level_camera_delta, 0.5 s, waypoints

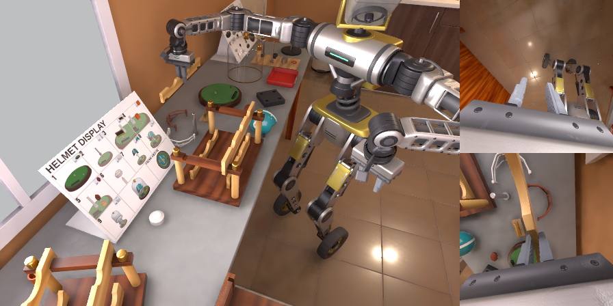R -202 586 1113, 0 100 0, -94 0 33, 12. L 384 585 527, 21 97 14, -56 0 83, 38. Base. Camera 785, 0 67 74, 100 0 0

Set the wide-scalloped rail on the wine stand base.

R546447374500499500488 L500500500 B500500500
